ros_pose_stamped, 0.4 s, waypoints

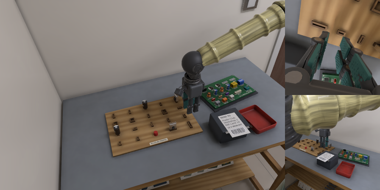R 638 -216 82, 0 -1 -100, 94 -33 1, 25. Base. Camera 170 311 766, 65 -40 -65, -59 -80 -9
pose: {position: {x: 0.6378, y: -0.2161, z: 0.0819}, orientation: {x: 0.815, y: 0.579, z: -0.004, w: 0.006}}
gripper: {position: 0.0254}
base: {forward: 0.0000, left: 0.0000, turn_left: 0.000}

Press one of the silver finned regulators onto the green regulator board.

pose: {position: {x: 0.6387, y: -0.1152, z: 0.0748}, orientation: {x: 0.825, y: 0.565, z: -0.001, w: 0.001}}
base: {forward: 0.0001, left: 0.0001, turn_left: 0.000}
